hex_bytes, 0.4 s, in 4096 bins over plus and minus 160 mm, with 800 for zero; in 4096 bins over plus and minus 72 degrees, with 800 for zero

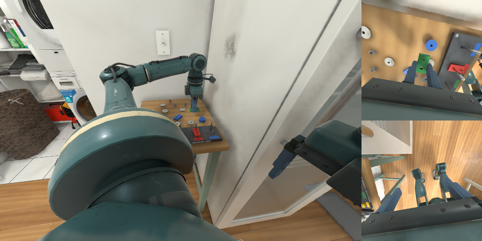R 205 212 72, 0 100 0, 43 0 -90, 110. L 63 304 521, 0 100 0, 10 0 -99, 25. Base. Head 65 36. Camera 379, 0 59 81, 100 0 0

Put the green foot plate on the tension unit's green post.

8008008008008008000007069C57508087F9C1ED70800800800800800
